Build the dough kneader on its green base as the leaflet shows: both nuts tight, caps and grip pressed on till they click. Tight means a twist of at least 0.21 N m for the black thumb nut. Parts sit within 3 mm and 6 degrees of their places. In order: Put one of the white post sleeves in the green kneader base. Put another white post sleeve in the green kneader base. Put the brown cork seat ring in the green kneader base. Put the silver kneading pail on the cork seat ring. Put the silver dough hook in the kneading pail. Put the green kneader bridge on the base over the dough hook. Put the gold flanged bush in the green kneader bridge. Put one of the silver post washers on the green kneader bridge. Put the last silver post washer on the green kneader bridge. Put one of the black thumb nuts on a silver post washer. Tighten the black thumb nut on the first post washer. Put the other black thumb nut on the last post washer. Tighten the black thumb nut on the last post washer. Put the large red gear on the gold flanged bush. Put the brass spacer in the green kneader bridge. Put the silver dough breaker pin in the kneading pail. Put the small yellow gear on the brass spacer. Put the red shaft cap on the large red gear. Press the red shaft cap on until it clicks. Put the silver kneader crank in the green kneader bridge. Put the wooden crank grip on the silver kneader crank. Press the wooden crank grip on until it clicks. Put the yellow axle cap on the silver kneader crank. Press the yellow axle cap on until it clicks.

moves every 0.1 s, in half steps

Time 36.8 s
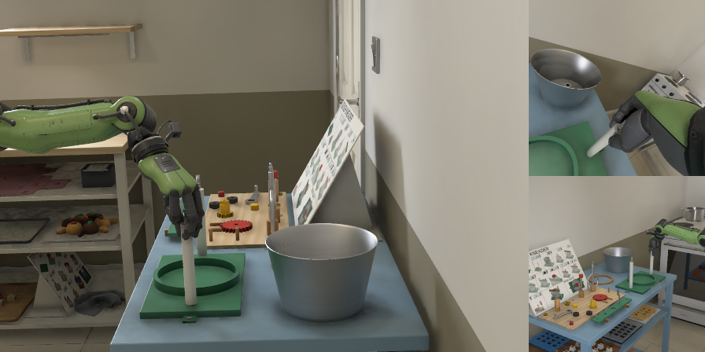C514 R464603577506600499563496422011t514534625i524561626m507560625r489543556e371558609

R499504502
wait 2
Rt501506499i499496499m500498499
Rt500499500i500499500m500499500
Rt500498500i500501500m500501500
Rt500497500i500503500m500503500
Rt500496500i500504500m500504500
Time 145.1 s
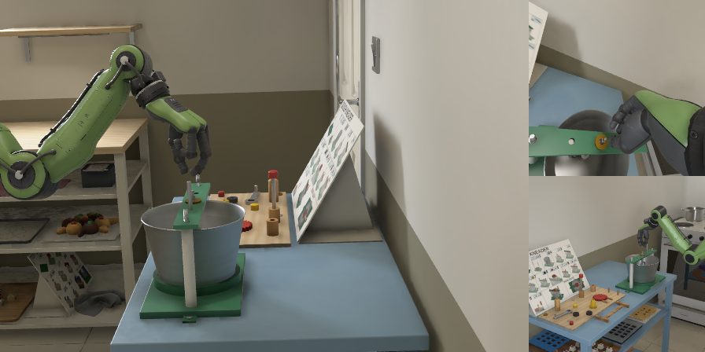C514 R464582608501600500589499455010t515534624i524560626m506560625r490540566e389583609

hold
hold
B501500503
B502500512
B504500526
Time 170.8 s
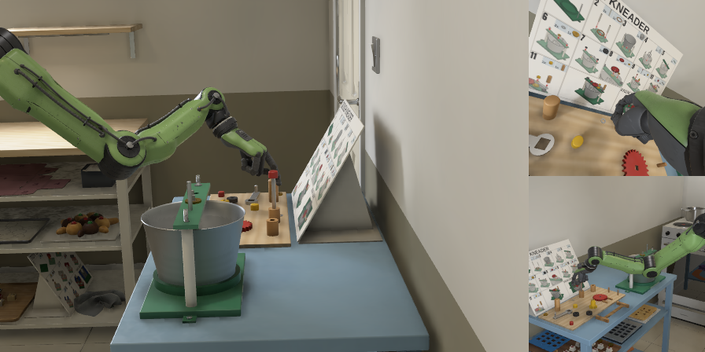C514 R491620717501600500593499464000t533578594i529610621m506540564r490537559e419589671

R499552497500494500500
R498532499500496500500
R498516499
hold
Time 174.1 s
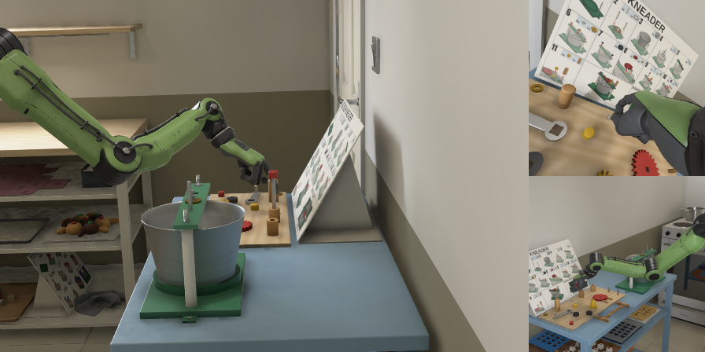C514 R489624720500600500596500473000t533578594i529610621m506540564r490537559e417591672

Rt497473524i493498502m500501503r500501501
Rt490436532i489497502m500502507r500501504
Rt486426522i490496502m501501507r500502506
Rt485437506i493497501m501501506r500502506
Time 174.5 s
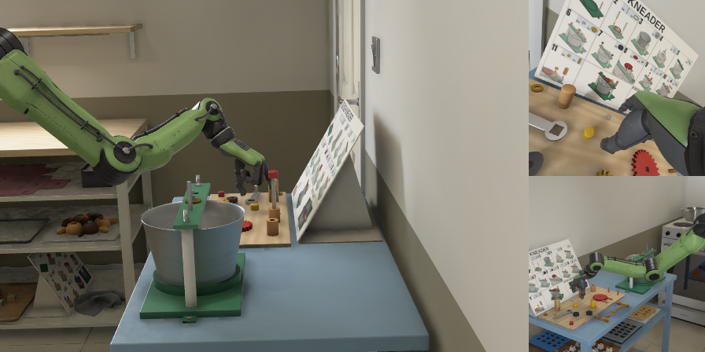C514 R489624720500600500596500473046t523513627i518607623m506542571r490539563e417591672

Rt490463496m500502504
hold
hold
R518498497500502500500t499508501i499496501
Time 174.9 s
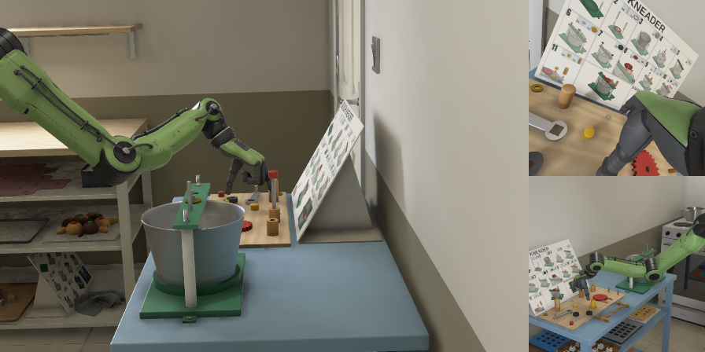C514 R489624720500600500596500473072t515488623i515606624m506544574r490540566e417591672

R539498494t500516501i500488502
R562500492t500516498
R570508490500498500500t500512493i500486496
R560522491501496498500t500511486i500489491
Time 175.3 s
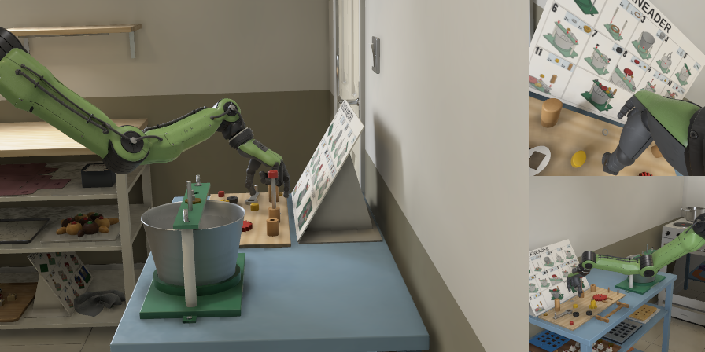C514 R502625719500600500596500473044t515507620i515589624m506544574r490540566e421586677

R539534494501492498500t500510485i500487484
R518536497t501512489i501489486
R506530499500494500500t501512494i501490491
R500516500i501490497
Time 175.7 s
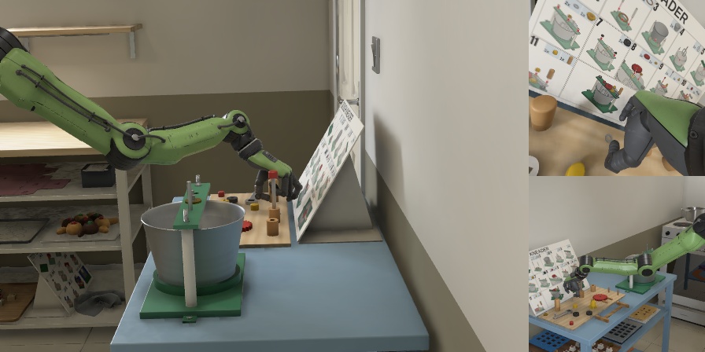C514 R506632718500600500597500477022t516522607i516574608m506544574r490540566e422585679

Rt501503499i501494499
R500500500501500498500i500495500
Rt500499500i500496500
hold
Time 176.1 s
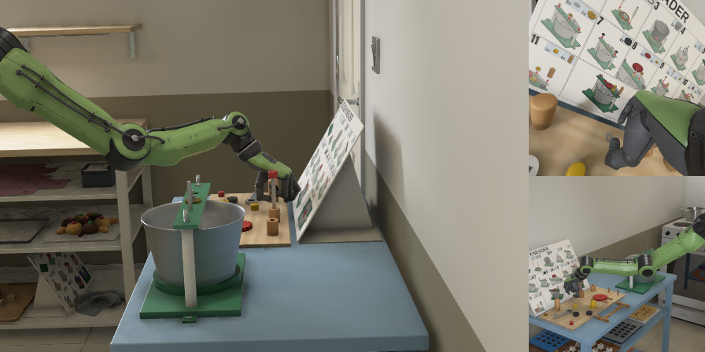C514 R506632718501600500597499477017t517523606i517568608m506544574r490540566e421585679

Rt500503500i500498500
Rt500501500
Rt500503500i500497499m500500498r500500498
R498502499t500499500i500499500m501500500r500501500
R498516499500498500500t500502500i500497499m500500499r500500499
R497532501500494500500i500501500m500500501r500500501
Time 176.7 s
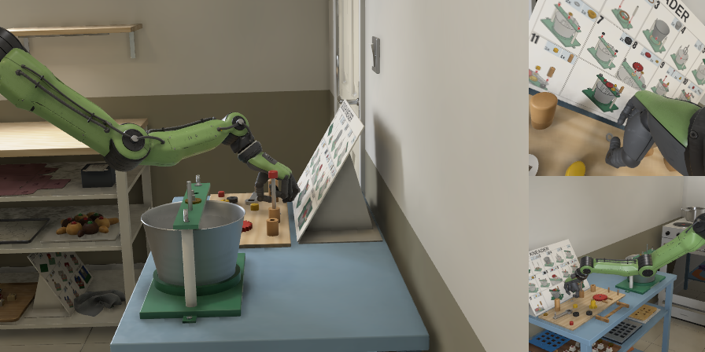C514 R506633718501600500597499477014t517525606i517565607m506543573r490541565e421585679

R497538501500494500500m500500501
R498534499500494500500
R500520500
hold
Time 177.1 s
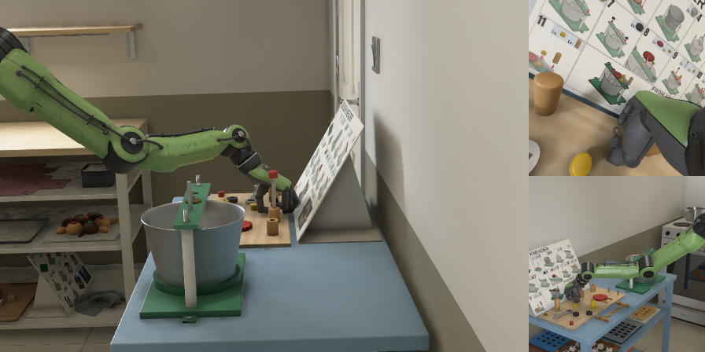C514 R505640718500600500598500481013t517527606i518566607m506543574r490540566e420587679

hold
hold
Rt501505500i501496500
hold
Ri500496500
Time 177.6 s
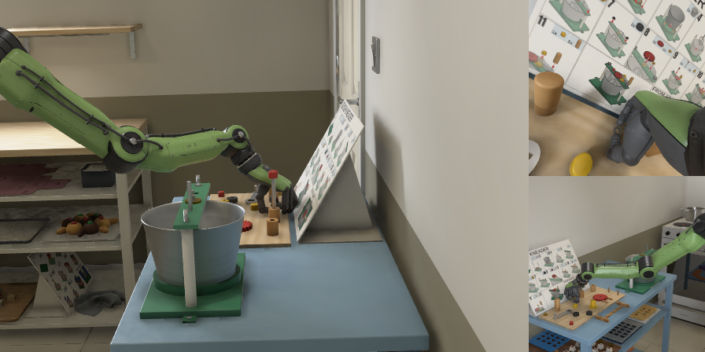C514 R505640718501600500598500481007t518531606i518563607m506543574r490540566e420587679

Ri500496500
Rt500501500i500496500
Rt500502500i501496500
Rt500503500i501496500
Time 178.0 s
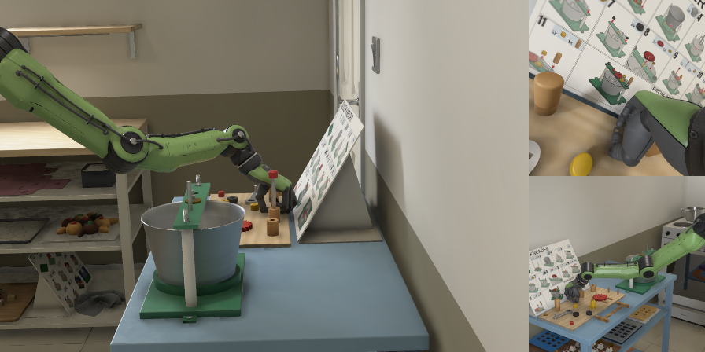C514 R505640718501600500598500481003t518533606i519559607m506543574r490540566e420587679

Rt500503500i500496500
Rt500500499i500499499
Rt500503498i500497498m500500497r500500497
hold
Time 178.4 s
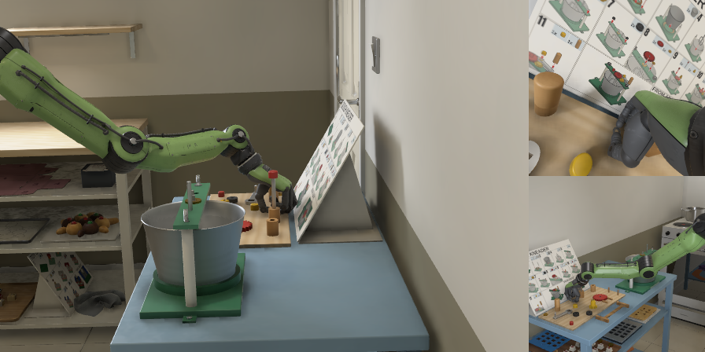C514 R505640718501600500598500481003t517533606i518559607m506543573r490540564e420587679

Rt501504498i501496498m500500497r500500497
Rm500500497r500500497
Rm500500497
Rt500504498m500500497r500500497
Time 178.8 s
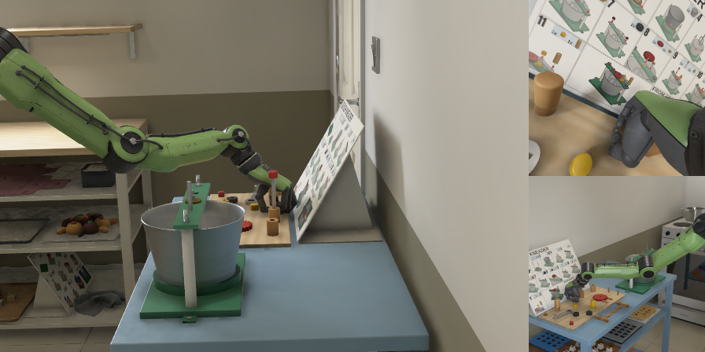C514 R505640718501600500598500481003t518533606i519559608m507543569r490540561e420587679

R500496500
R500490500500502500500m500500497r500501498
R500482500
R498478499500504500500
